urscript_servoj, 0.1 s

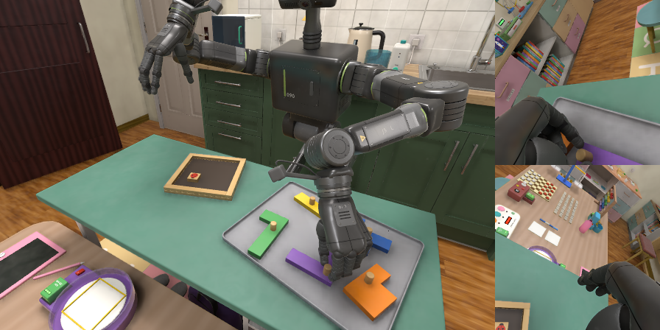R joints 115 24 -66 80 -113 100 -130, 604 -104 283, 0 0 -100, 100 0 0, 96, tips 15 -12 123, 21 106 124, 4 106 125, -13 107 122, -28 104 102. L joints 109 45 -105 74 61 -77 85, 663 389 35, 0 0 -100, -64 -76 0, 7, tips 16 -31 125, 16 -63 126, 6 -43 74, -10 -40 66, -21 -39 60. Torso joints 168. Camera 1000 467 460, -65 -54 -53, -63 77 0
servoj([2.0112, 0.4151, -1.1557, 1.4044, -1.9709, 1.7427, -2.2631]) # right
rq_move(0) # right
set_thumb([0.015, -0.012, 0.123]) # right
set_index([0.021, 0.106, 0.124]) # right
set_middle([0.004, 0.106, 0.125]) # right
set_ring([-0.013, 0.107, 0.122]) # right
set_little([-0.028, 0.104, 0.102]) # right
servoj([1.9052, 0.7845, -1.8378, 1.2986, 1.0624, -1.3445, 1.4805]) # left
rq_move(235) # left
set_thumb([0.016, -0.031, 0.125]) # left
set_index([0.016, -0.063, 0.126]) # left
set_middle([0.006, -0.043, 0.074]) # left
set_ring([-0.010, -0.040, 0.066]) # left
set_little([-0.021, -0.039, 0.060]) # left
set_torso([0.168])

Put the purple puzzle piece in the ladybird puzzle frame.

servoj([1.9005, 0.7864, -1.8385, 1.3017, 1.0580, -1.3404, 1.4851]) # left
rq_move(254) # left
set_thumb([0.015, -0.036, 0.125]) # left
set_index([0.015, -0.057, 0.126]) # left
set_middle([0.006, -0.043, 0.075]) # left
